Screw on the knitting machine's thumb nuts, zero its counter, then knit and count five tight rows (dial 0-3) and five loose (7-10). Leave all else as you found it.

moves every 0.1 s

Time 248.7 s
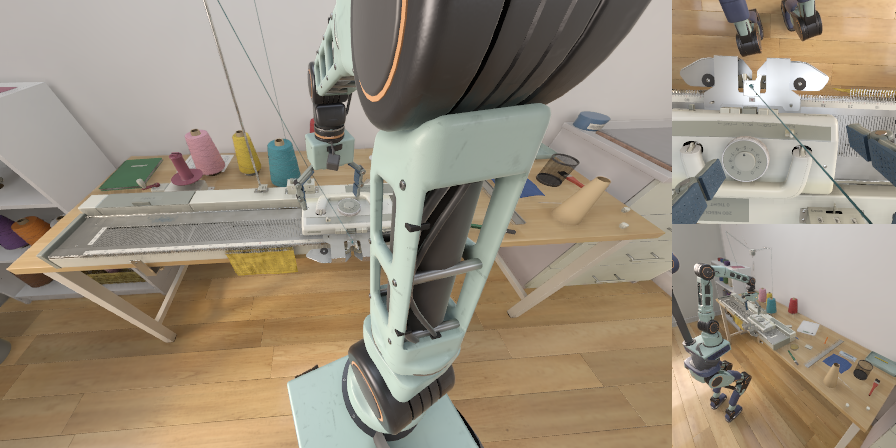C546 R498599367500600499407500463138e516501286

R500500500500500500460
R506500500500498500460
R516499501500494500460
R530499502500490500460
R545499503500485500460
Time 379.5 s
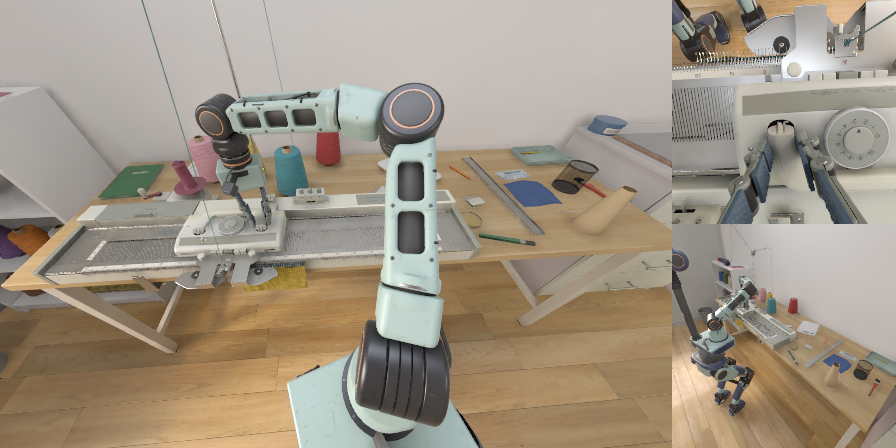C546 R443612363502600499404501471030e527537342

R432499497e442512506
R436499497e445513502
R443498498e451512498
R453498498e459511496
R467498499
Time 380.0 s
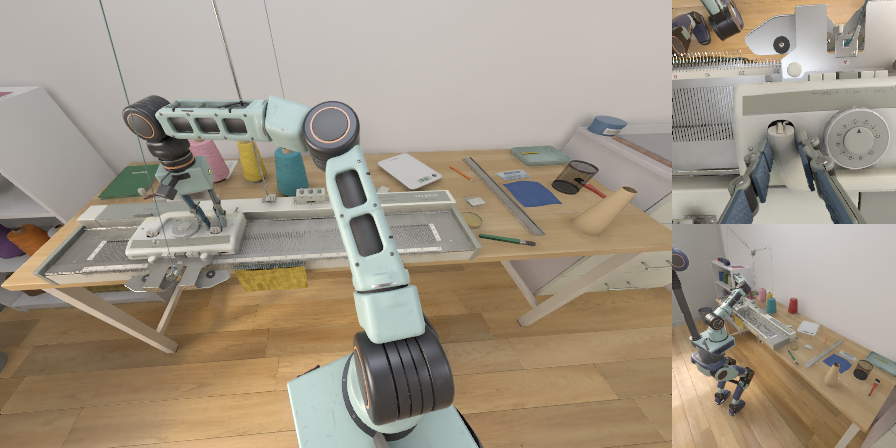C546 R414612361502600500404502471030e498544343

R477498500
R488498501
R494498501
hold
hold
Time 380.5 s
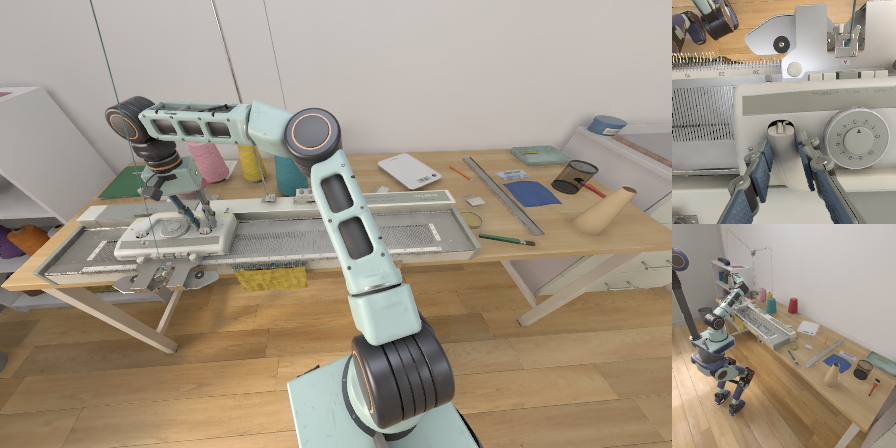C546 R408612360502600500404502471030e493545342

R503498502
R511498503
R527498504
R542499505e542490506
R554499506e553490505
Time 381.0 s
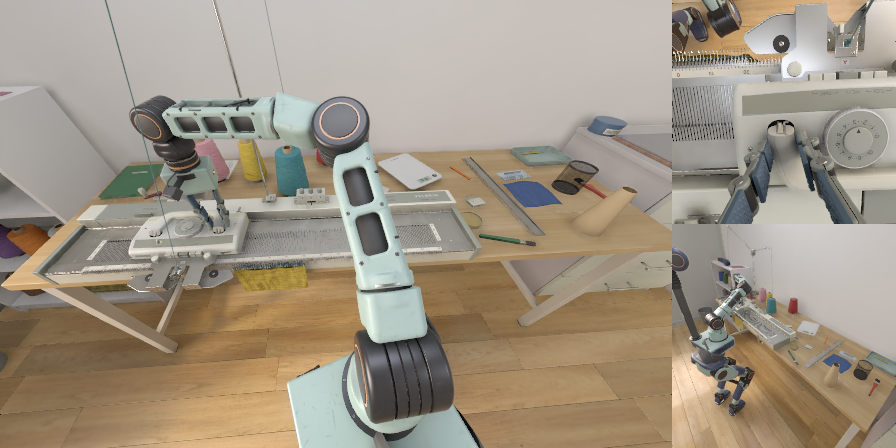C546 R420612361500600501404500471030e504541343

R560499506e557489501
R564499507e559489497
R566499507e559490493
R566499507e556492489
R567499507e556494485
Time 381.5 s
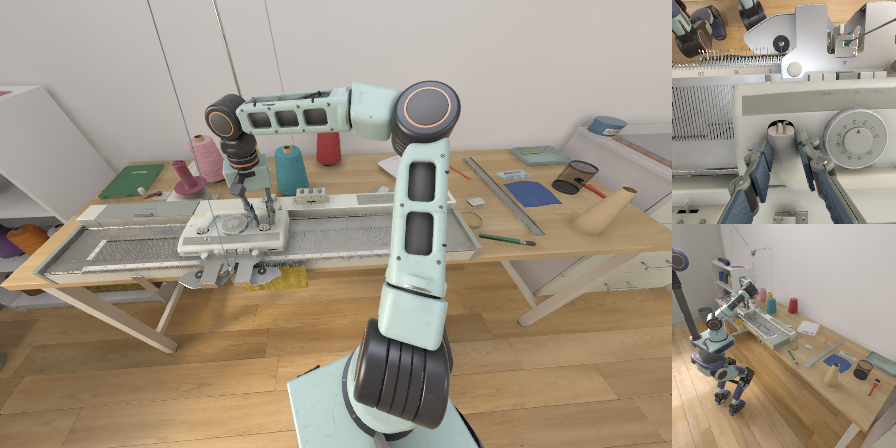C546 R450611363498600501405499470030e536535340

R568499507e554497483
R568499507e553499480
R568499507499500498500e550501478
R571499507e550504474
R571499507e547506472
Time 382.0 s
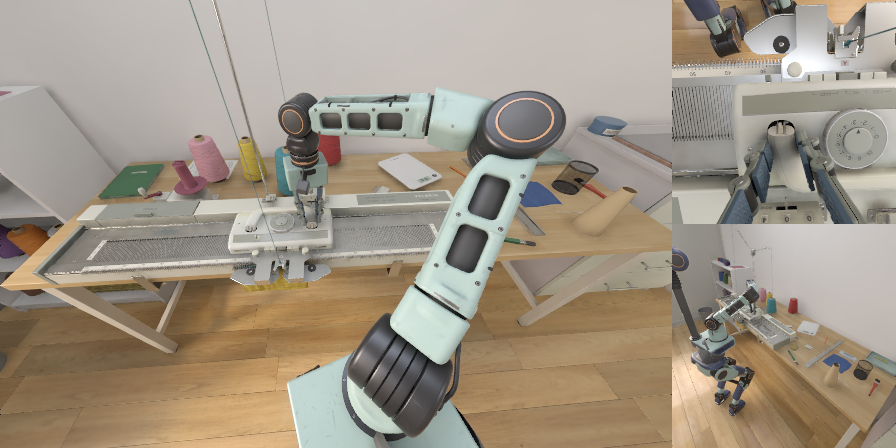C546 R486611366498600501405498470030e564535329

R570499507e544508471
R570499507e541508469
R568499507e536509469
R567499507e532510469
R563499507500500498500e527510471
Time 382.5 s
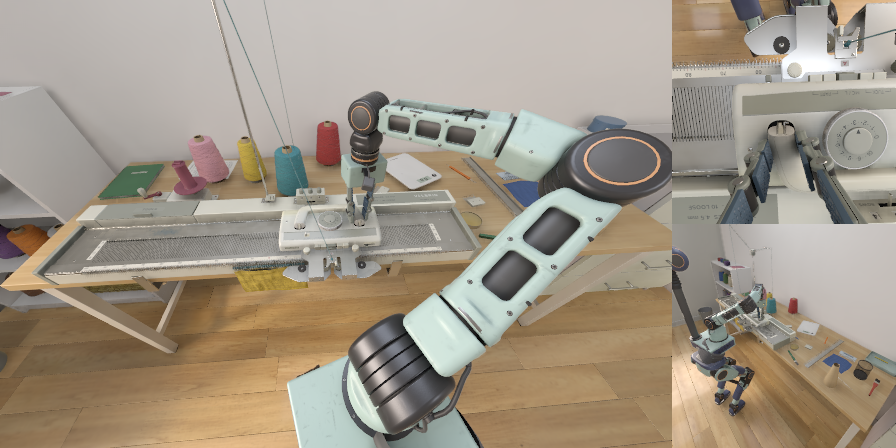C546 R521611369498600500405499470030e586541313

R556499506e522509475
R546499505e516507480
R534499504
R523499504
R506499502
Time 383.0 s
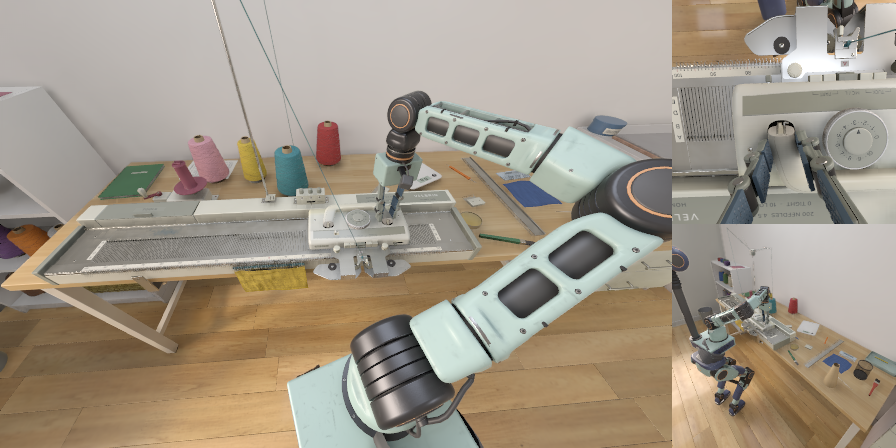C546 R538611370499600500405499470030e595545303

R492499501
R474499500
R457499499e483492521
R446499498e477491528
R440499498e471489531
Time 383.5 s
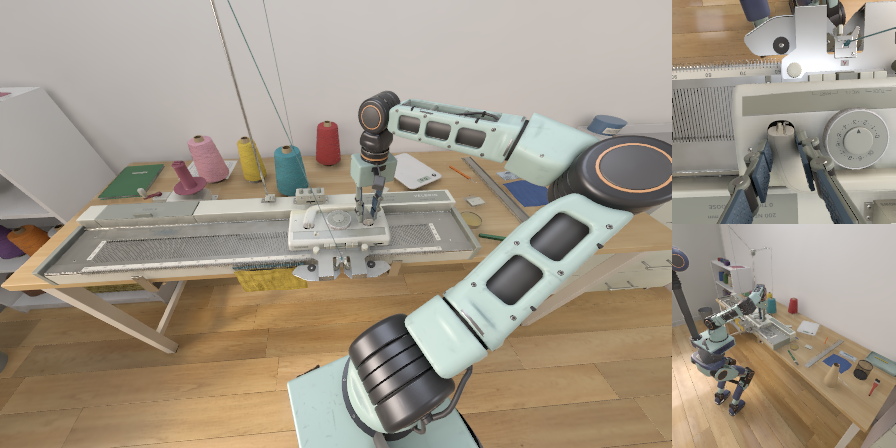C546 R520611369500600500404500471030e588542310

R436499498e466487533
R434499498e462488533
R434499498e458489532
R432499498e454491532
R432499498e452493530
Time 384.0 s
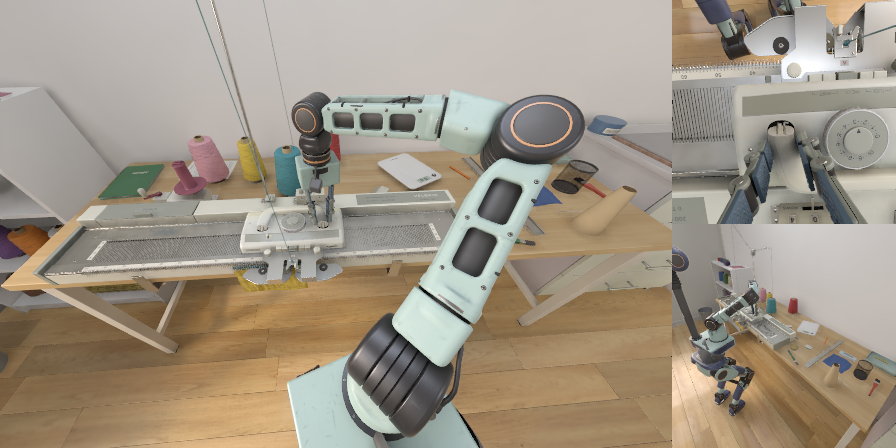C546 R487611366500600499404500472030e568536327

R432499498e449495528
R430499498501498501500e446497526
R429499498e444499523
R428499498e441502521
R429499498e441506518
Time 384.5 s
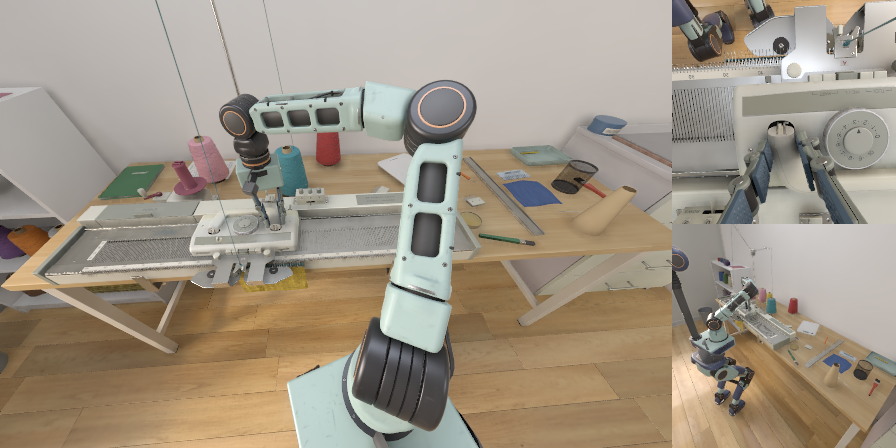C546 R453612364501600499404500471030e540535339

R431499498e441508514
R432499498e441510510
R433498498e440512506
R437498498e443514502
R445498499e449513498
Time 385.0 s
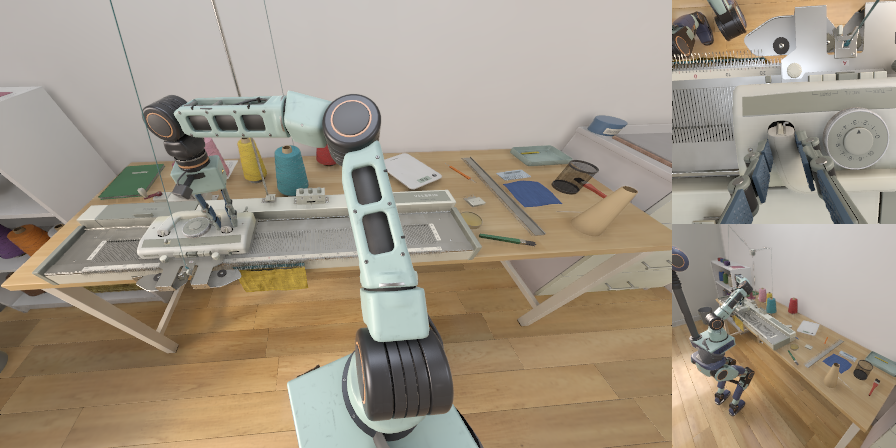C546 R420612361501600499404500471030e508541344

R454498499e457511495
R465498500e468509495
R477498501e480506496
R489498502e491503498
hold
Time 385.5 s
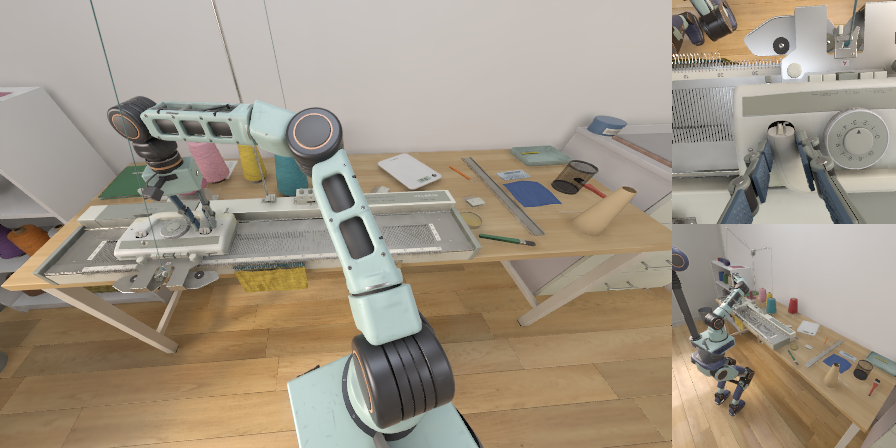C546 R408612360501600499404500471030e493545342

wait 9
R499499501
R500499501501498501518
hold
hold
R500500499
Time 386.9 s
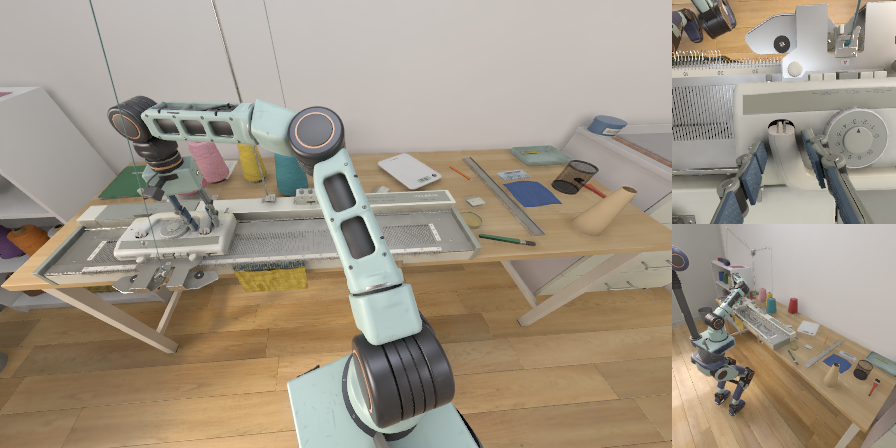C546 R408612360500600500405500470048e494545342

R500499499
R500491500
R496483501500499500531
R482483498500491500500
R465488495500482500500
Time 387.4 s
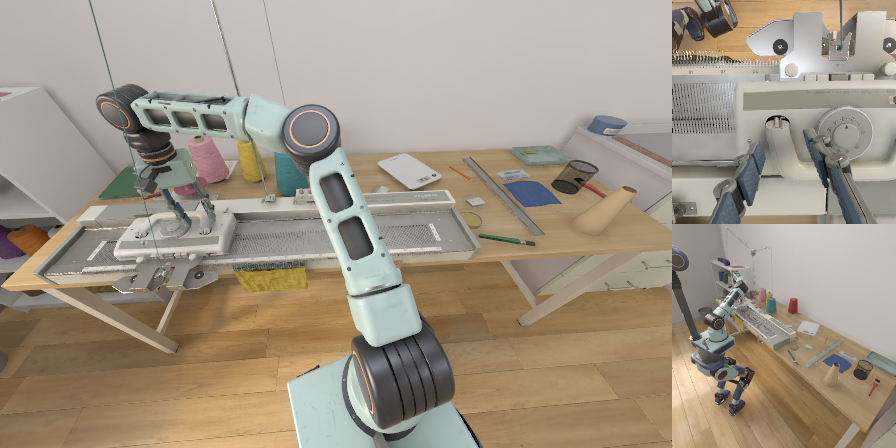C546 R405606360499600500406499465056e490544340

R458495494500478499500
R460499493501479500500e454519483
R472508495501485500500
R484515497501491500500
R493516500
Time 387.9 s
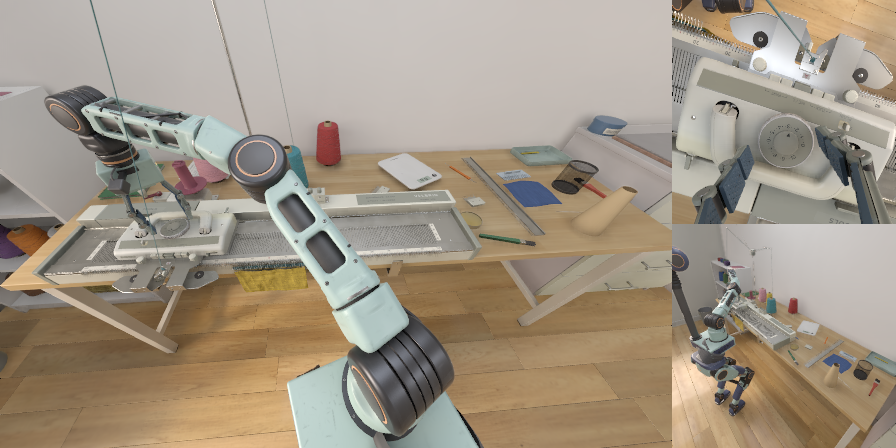C546 R388608357501600500422500437079e471552332

R498513500500499501482
R501507500
hold
R499500500
hold
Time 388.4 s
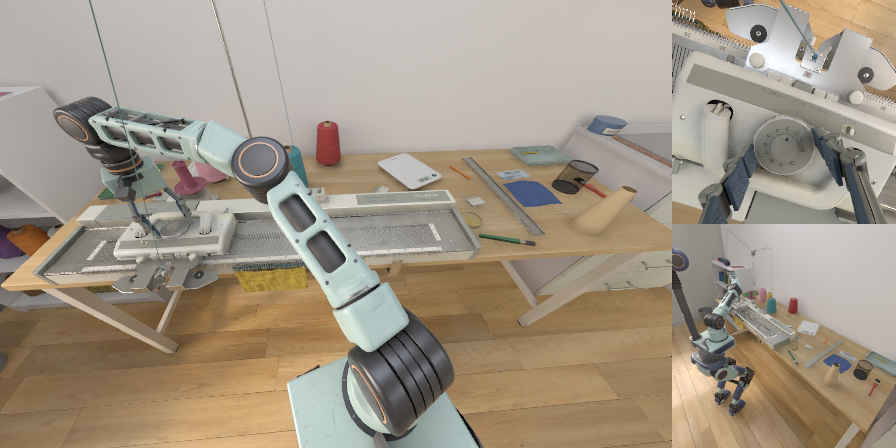C546 R387612357500600500423500436071e471553334

hold
R499500500500504500500
R499500500500523500500
R499500500500543501500e500497499
R499500500500553501500
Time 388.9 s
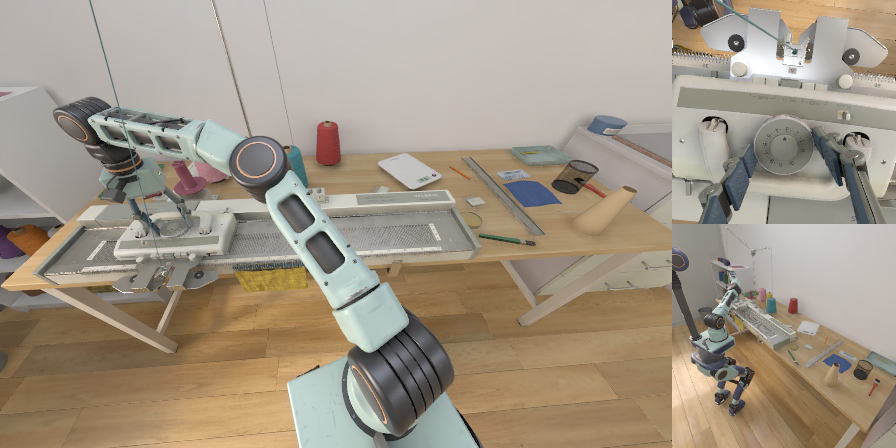C546 R387612357500600500406500465071e471553333

R499500500500553501500
R499500500500554501500e501496499
R499500500500549501500
R499500500500531501500
R499500500500511501510
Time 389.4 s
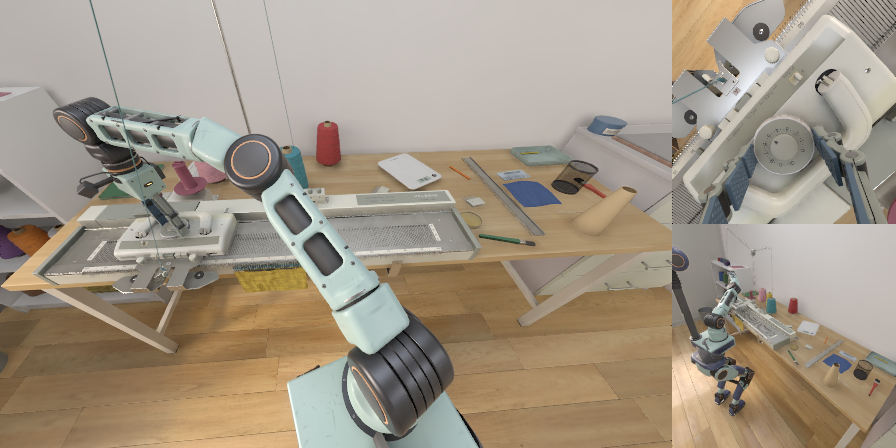C546 R387612357501600500413501550071e470551331

R499500500501501501508
hold
R500500500500500501500
R500500500500496500500
R500500500500477500500
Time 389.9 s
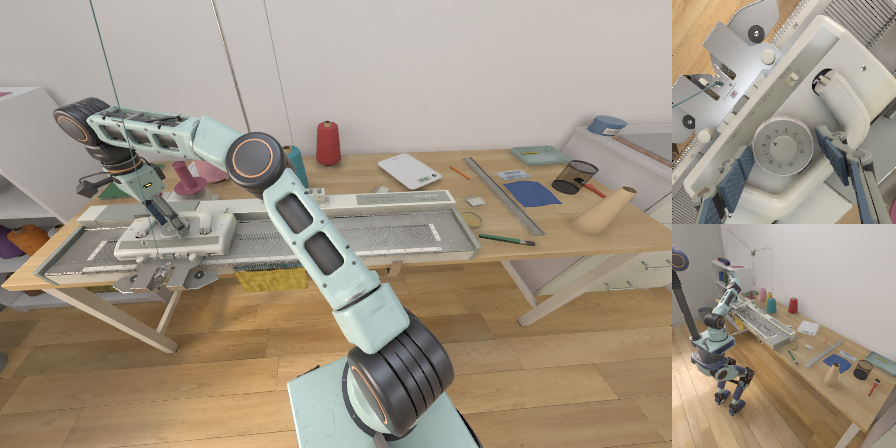C546 R387612357500600500413500549079e471550332

R500500500500457500500e501505503
R501500501500448499500
R500500500500446499500
R500500499500446500500e501505505
R500501500500451500500
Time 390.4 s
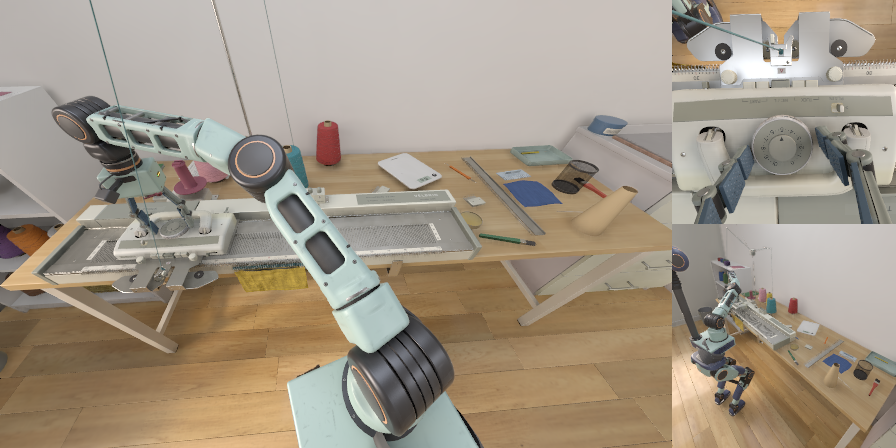C546 R387611357500600500408500460079e471553333

R500501501500469500500
R500500500500489499482
hold
hold
hold
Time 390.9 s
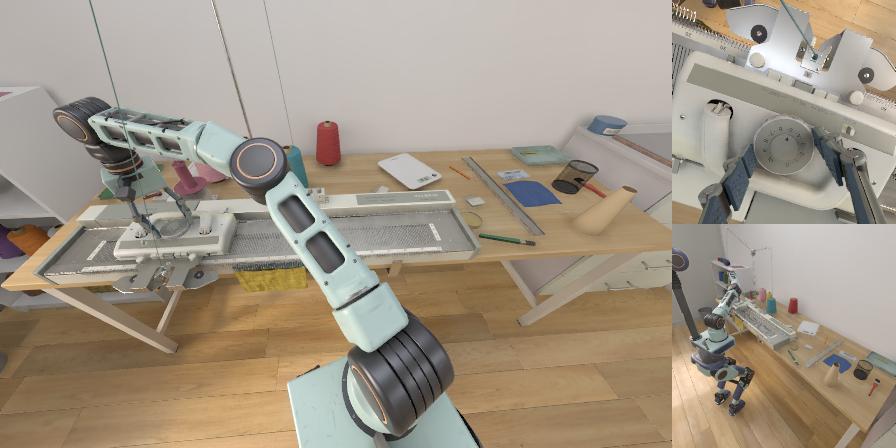C546 R387612357500600500423500436072e471553333

hold
hold
R499500500500504501500
R499500500500523501500
R499500500500544501500e502497499
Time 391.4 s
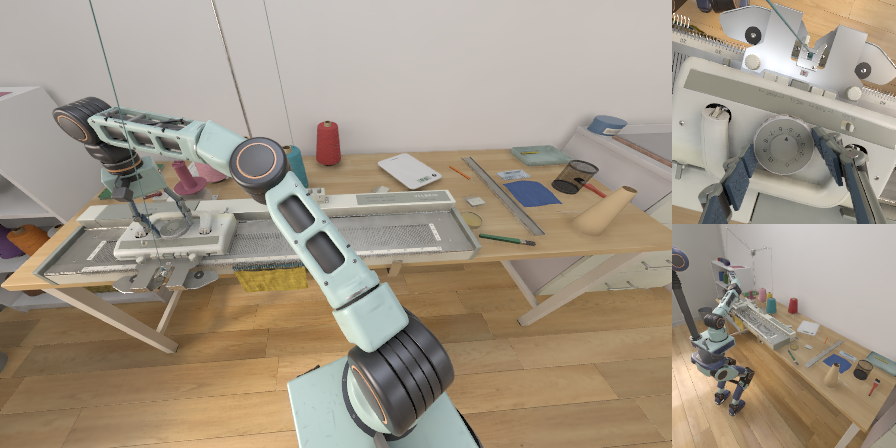C546 R387612357500600500415500447071e471553333

R499500499500553501500
R499500499500553501500
R499500499500554502500e503495500
R499500499500550502500
R499500499501532502500
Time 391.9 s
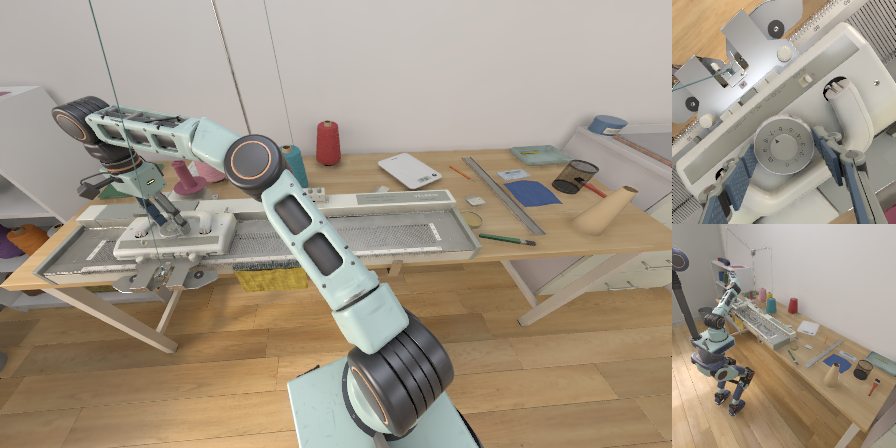C546 R388612357501600500409501542071e470551331

R499500499501511502510
R499500500501501502508
hold
R500499501500500501500
hold
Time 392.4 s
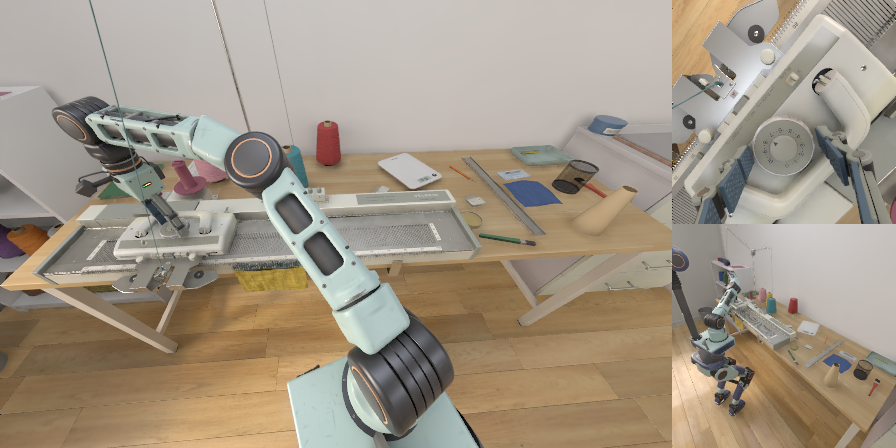C546 R387611357500600500414500551079e471550331

hold
hold
hold
R501491500500499500500
R504482501500496500469
R513484502501486500500
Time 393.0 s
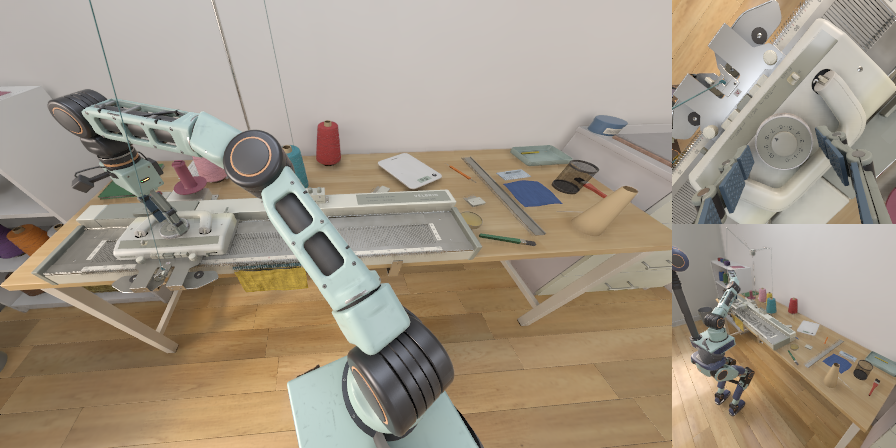C546 R388607357500600500413500549079e471549331

R522493504501476500500e524490514
R525497505500471499500e528495516
R525499505499470499500
R526500504499470499500
R526500504500471499500
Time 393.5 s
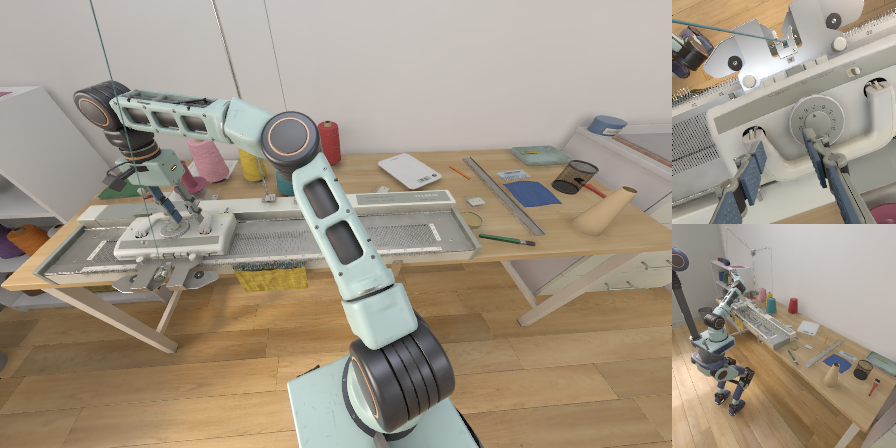C546 R401606359500600500400500498048e486544338

R521506504500476500500
R515512503500481500500
R509515502499489499500e509508508
R503514500499497499467e502509506
R500509500
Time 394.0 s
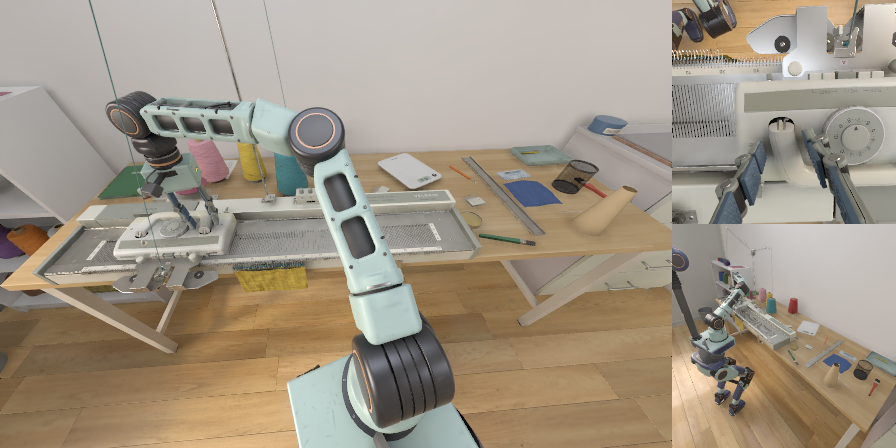C546 R408611361500600500405500470048e494545342

hold
R500500500500500500500
hold
hold
R502500500
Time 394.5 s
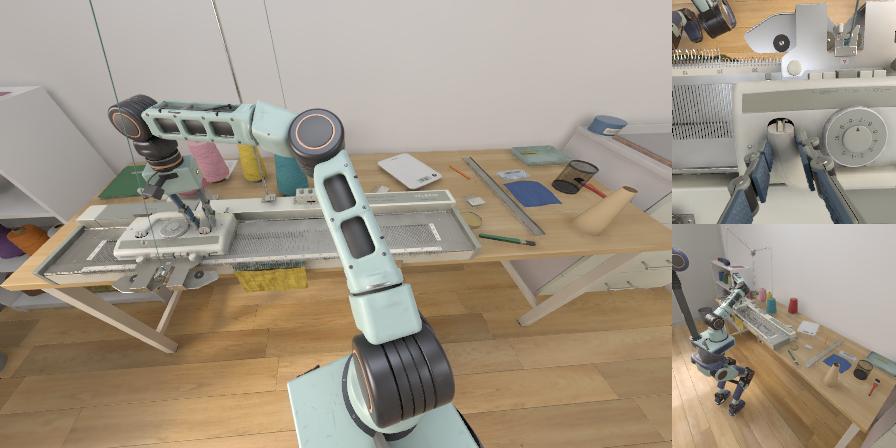C546 R408612361500600500405500470030e494546342

R507500501
R515500501
R529500502
R541501503e540490505
R552501504e549490505
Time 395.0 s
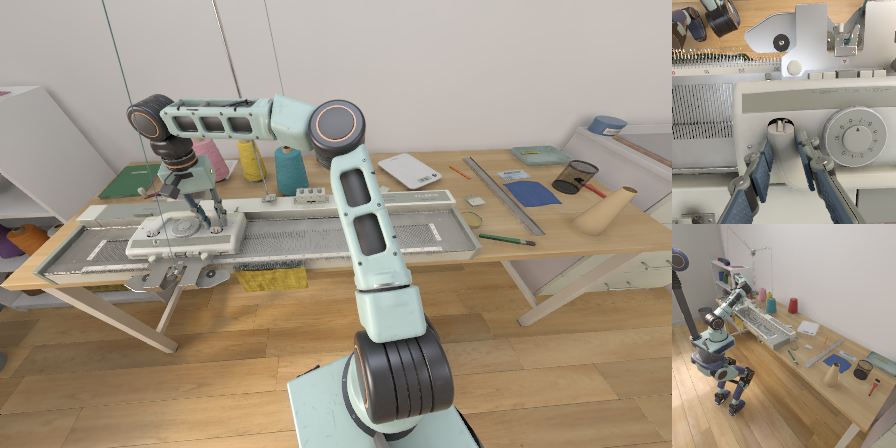C546 R418611361499600500405499470030e505542344

R560501505e556489501
R563501506e557489497
R564502506e556491493
R566502506e556493489
R567502506e555496486
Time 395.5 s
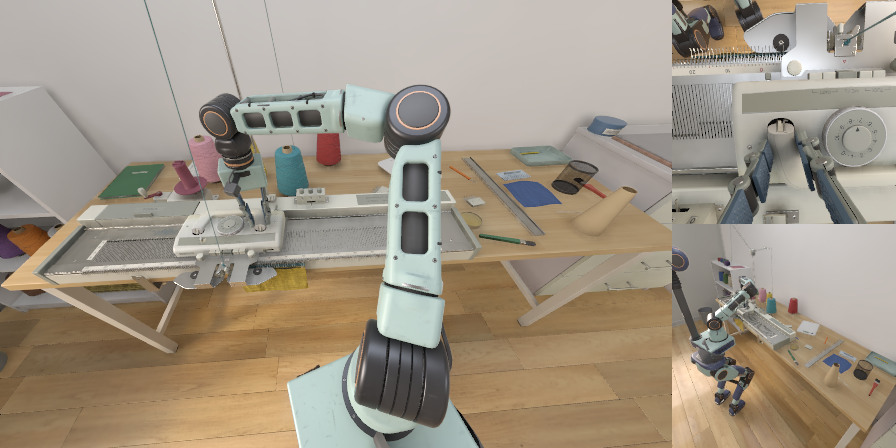C546 R450611364498600501405498470030e536537341

R568502506e554498483
R567502506e551500481
R567503506499500497500e549502478
R569503507e547504476
R569503507e546506473
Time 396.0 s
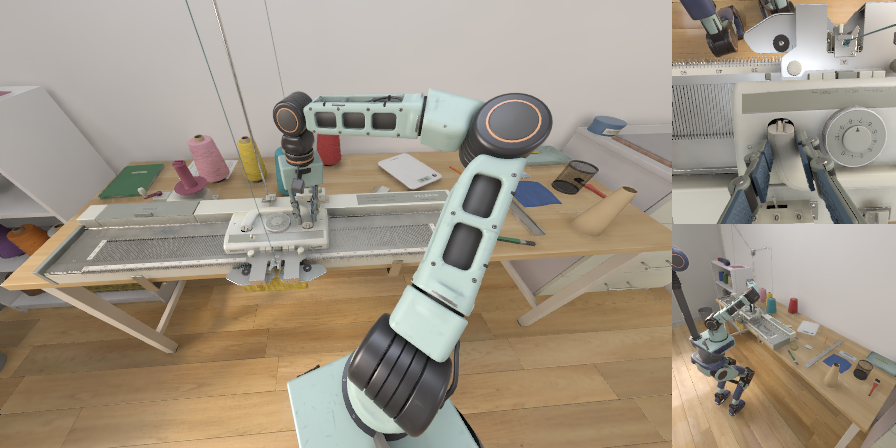C546 R483611366498600500405498470030e565537330

R568503506e542507472
R567503506e539508470
R568503506e536509469
R566503506e532509469
R562503506e527509471
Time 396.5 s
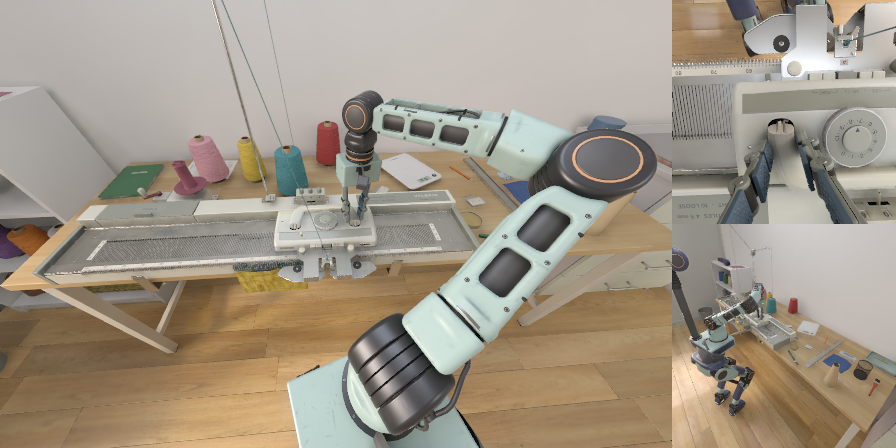C546 R517611369498600500405498470030e586542314

R556503506e522509475
R547503505e516508480
R535503504
R523503503
R512503502
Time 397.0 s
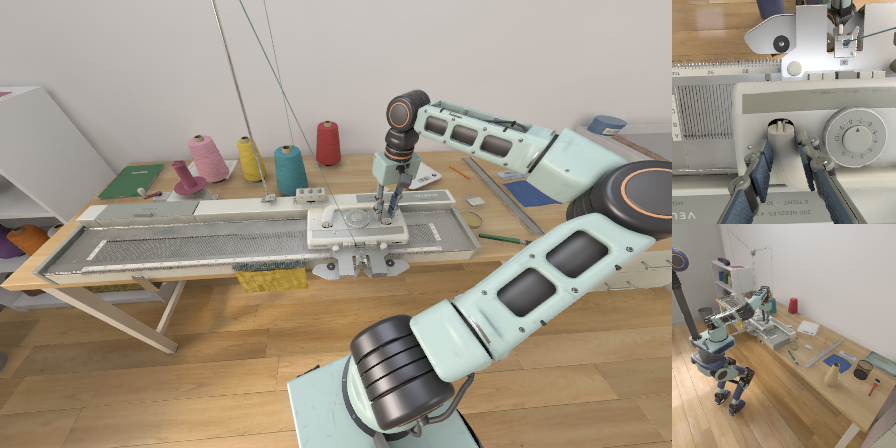C546 R538611371498600500405498470030e595546304

R507503502
hold
hold
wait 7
R497503501
R488503501
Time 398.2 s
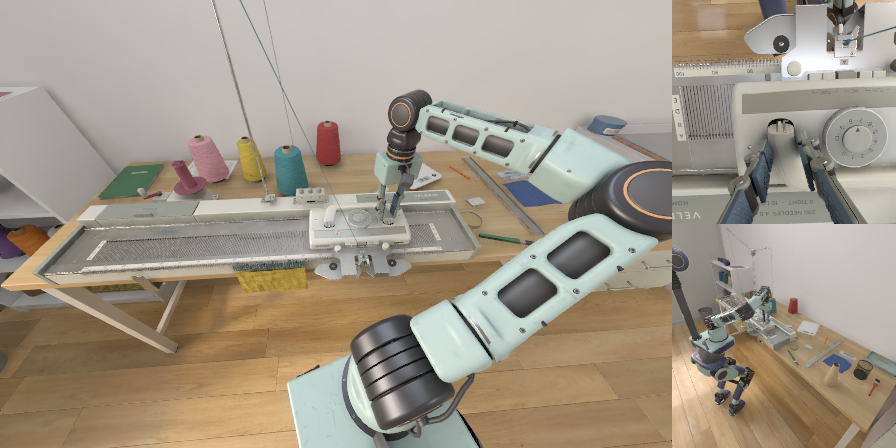C546 R538611371499600500404499470030e594546304

R473503500e489495515
R458503498e485494521
R446503498e478490527
R440503497e472489530
R437503497e468490532
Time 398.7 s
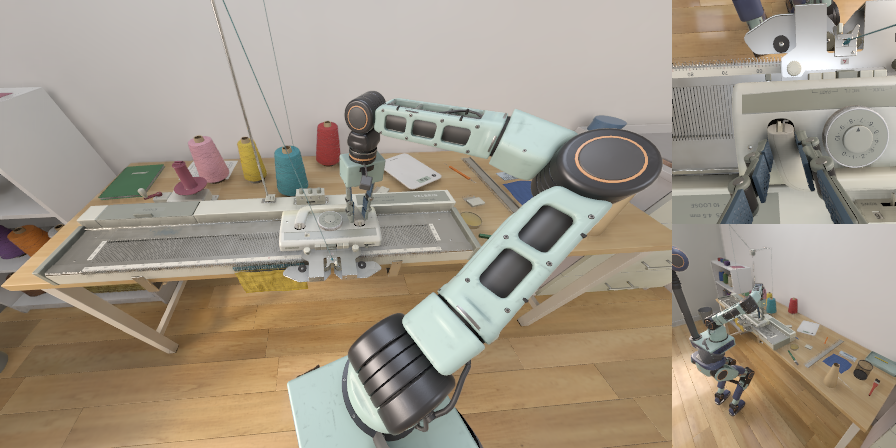C546 R514611369500600500404500471030e585541315

R434502497e464491532
R434502497e461492531
R434502497e458493530
R433502497e455494529
R431502497e451496527
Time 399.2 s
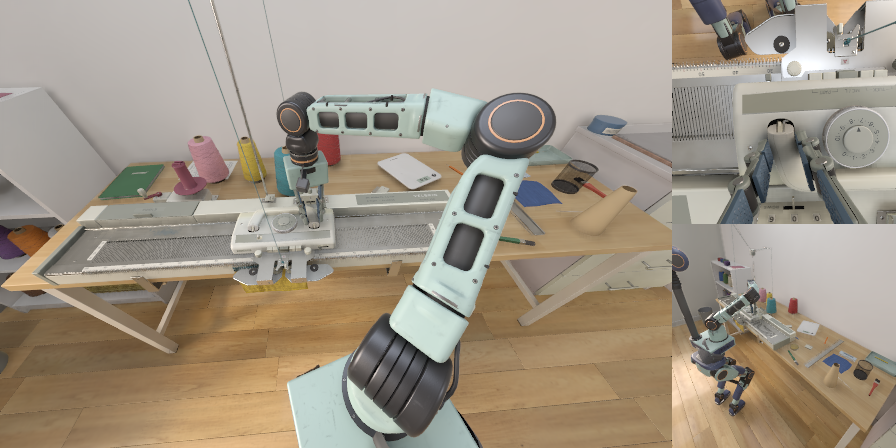C546 R481611366501600499404501471030e562537331

R430502497e449498525
R430501497e447501522
R431501497e447503519
R430501497e445505516
R431501497502499502500e444507513
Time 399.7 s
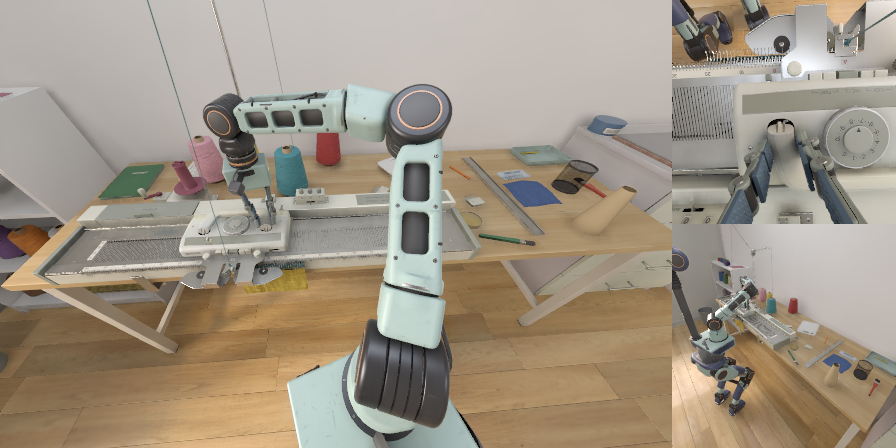C546 R446612364502600499404501471030e533537342

R431500497e443510509
R434500497e444511505
R437500497501499503500e446512501
R444499497e452512498
R451499498
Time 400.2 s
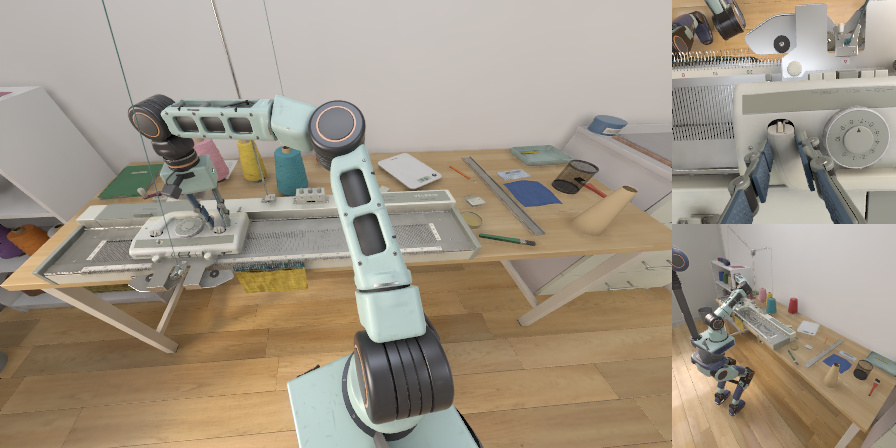C546 R416612361502600499404502471030e502543344

R465499499
R479499500
R494499501
R507499502
R524499503e530493506
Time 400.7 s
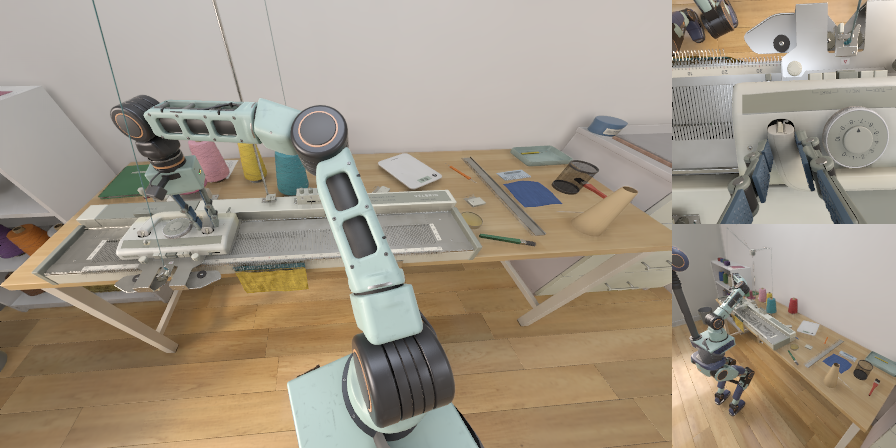C546 R411612361500600500404500471030e496544342

R541499504e543490507
R553499505e552488505
R559499506e557487501
R564499506e559489497
R566500507499500499500e559491493
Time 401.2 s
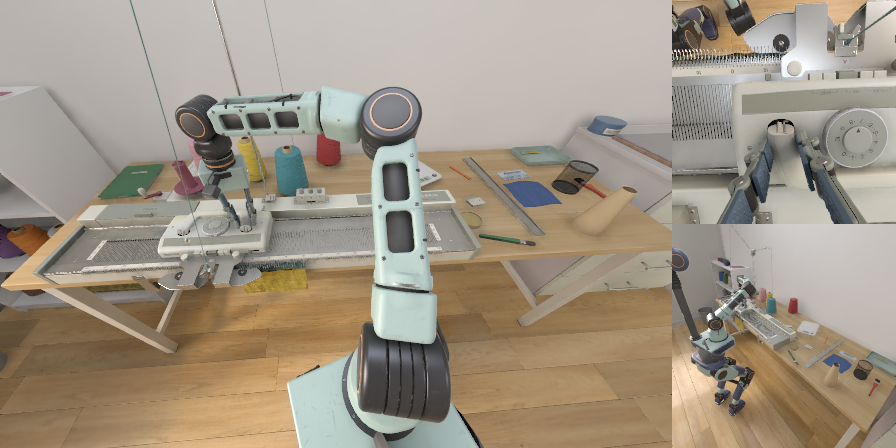C546 R439612363499600501405499470030e523538343

R566500507e556493489
R568500507e557494486
R568500507e555497483
R567500507e553499480
R569500507e551502477
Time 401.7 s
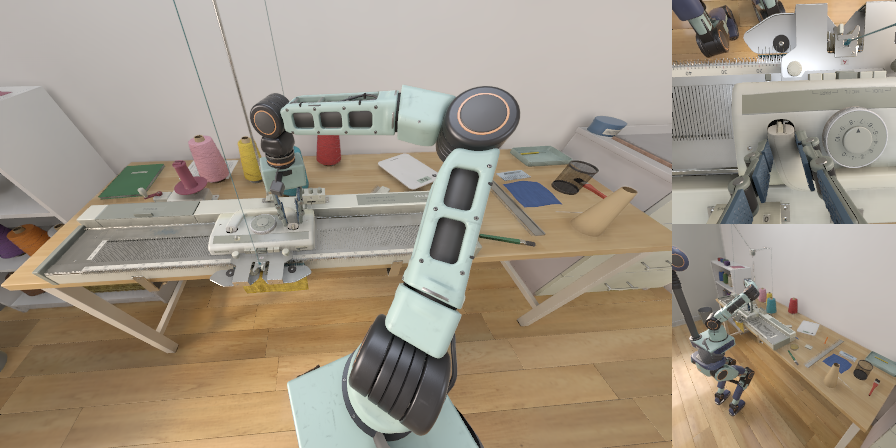C546 R473612365498600501405498470030e554536335

R569500507499500498500e549504474
R569500507e546505472
R569499507e544507471
R568499507e540509470
R566499507e536509469
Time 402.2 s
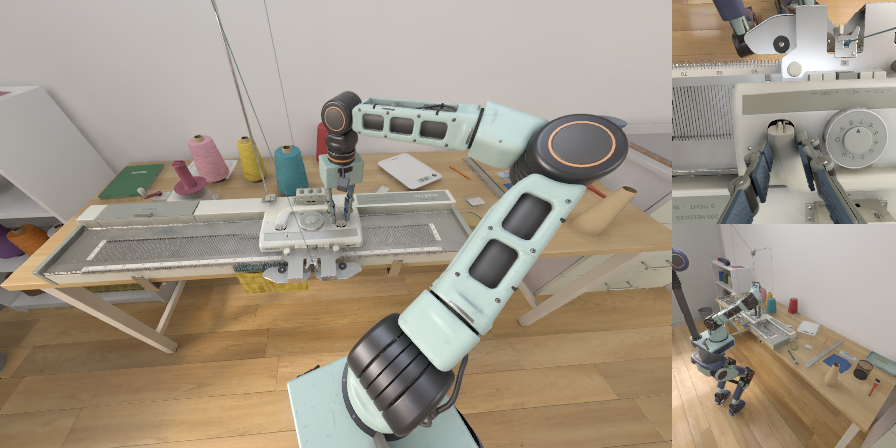C546 R507611368498600500405498470030e579539320

R565499506e532509469
R562499506e528510471
R556499506e523509474
R547499505e517507479
R534499504e510504486
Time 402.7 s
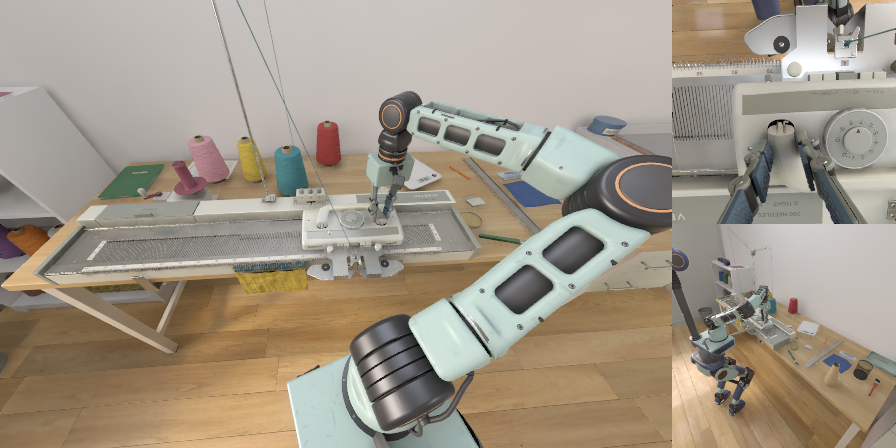C546 R535612370498600500405498470030e593545305

R523498503e505502492
R512498502
R506498502
hold
hold
R496499501
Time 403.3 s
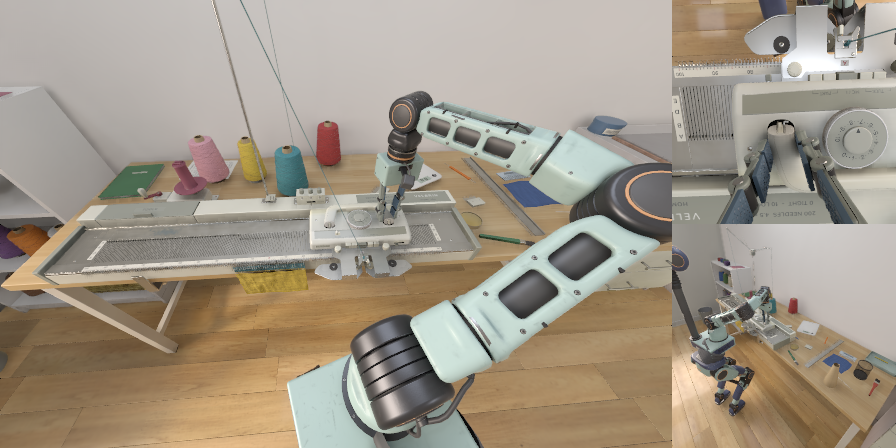C546 R539612370498600500405499470030e595546303

R488499501
R472499500
R458499498e483491520
R447499498e477491527
R440499497e470488531
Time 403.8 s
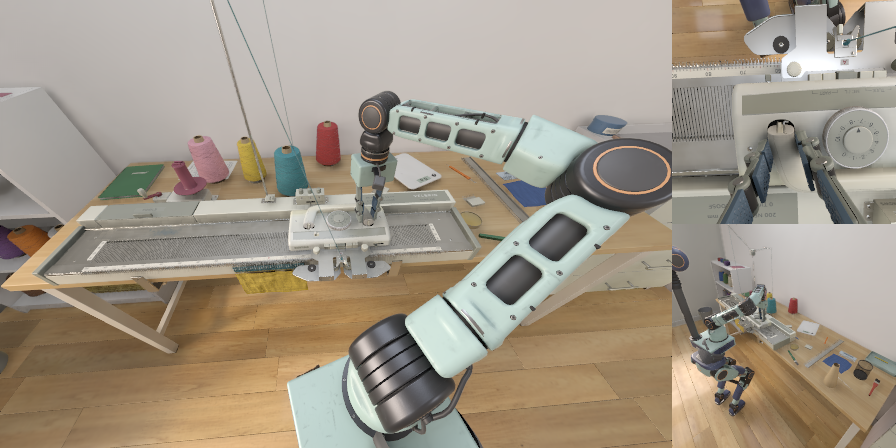C546 R520611369499600500404499471030e588543311

R435499497e465487533
R435499497e462488533
R433499497e457489533
R433499497e454491531
R432499497e451493531
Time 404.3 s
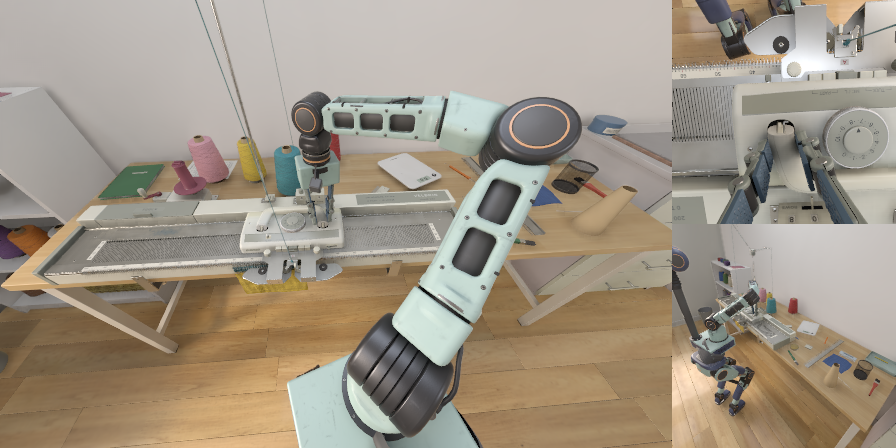C546 R490611367500600499404500471030e568537327

R432499497e449495528
R432499497e446497525
R431499497e444499523
R431499497e443502520
R431499497501498501500e442505517
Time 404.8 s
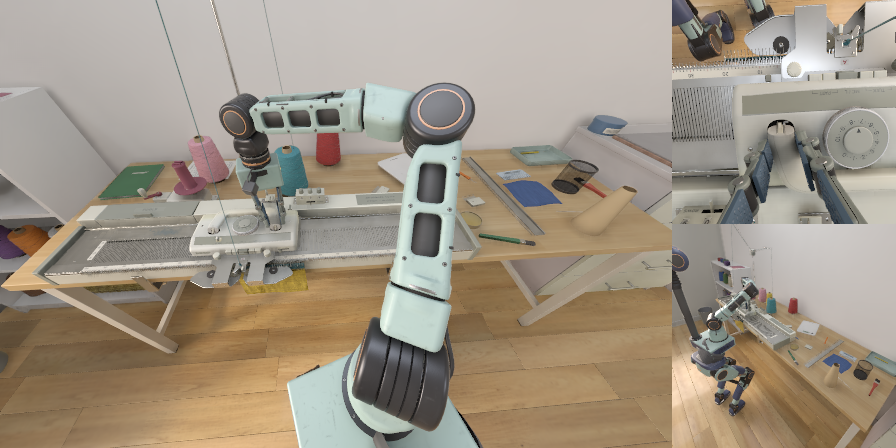C546 R453611364500600499404500471030e540536340

R431499498e441507513
R433499498e441509509
R435499498e441511506
R437499498e443513502
R443499498e447513498
